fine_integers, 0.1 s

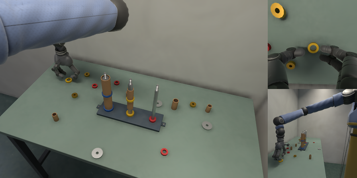R 607 -692 35, 1 1 -100, 87 49 1, 42, tips 0 -33 158, 15 32 160, -15 32 160. Base. Camera -330 -358 859, 51 -49 -71, -68 -74 2
60739,-69226,3518,15797,27074,180,4229,0,-3309,15819,1517,3156,16009,-1517,3184,16024,0,0,0

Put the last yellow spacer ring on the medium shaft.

60890,-69103,2137,15799,27076,177,4260,0,-3318,15873,1517,3129,15976,-1517,3239,16039,-1,-4,-4
